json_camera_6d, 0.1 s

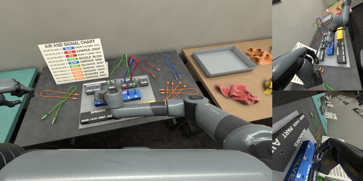R -204 42 696, 0 -3 100, -100 -9 0, 25, tips 17 26 123, 25 68 125, 6 67 125, -14 68 121. L -474 40 458, -1 54 84, -65 64 -42, 10, tips 17 -28 108, 26 -65 110, 6 -44 74, -13 -40 67. Base. Head 0 57. Camera 715, 0 -54 -84
{"right": {"position": [-0.204, 0.042, 0.696], "rotation": [-0.086, 0.996, 0.026, -0.996, -0.086, 0.000], "gripper": 0.025, "thumb": [0.017, 0.026, 0.123], "index": [0.025, 0.068, 0.125], "middle": [0.006, 0.067, 0.125], "ring": [-0.014, 0.068, 0.121]}, "left": {"position": [-0.474, 0.040, 0.458], "rotation": [0.761, 0.551, -0.343, -0.649, 0.637, -0.417], "gripper": 0.010, "thumb": [0.017, -0.028, 0.108], "index": [0.026, -0.065, 0.110], "middle": [0.006, -0.044, 0.074], "ring": [-0.013, -0.040, 0.067]}, "base": [0.000, 0.000, 0.000], "head": [-0.001, 0.999]}

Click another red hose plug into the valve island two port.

{"right": {"position": [-0.177, 0.036, 0.683], "rotation": [-0.268, 0.962, -0.045, -0.961, -0.264, 0.078], "gripper": 0.025, "thumb": [0.016, 0.025, 0.123], "index": [0.026, 0.068, 0.125], "middle": [0.006, 0.068, 0.125], "ring": [-0.015, 0.068, 0.121]}, "left": {"position": [-0.474, 0.041, 0.457], "rotation": [0.761, 0.551, -0.343, -0.649, 0.636, -0.417], "gripper": 0.010, "thumb": [0.017, -0.028, 0.108], "index": [0.025, -0.065, 0.109], "middle": [0.006, -0.044, 0.074], "ring": [-0.013, -0.041, 0.067]}, "base": [0.000, 0.000, 0.000], "head": [0.000, 0.999]}
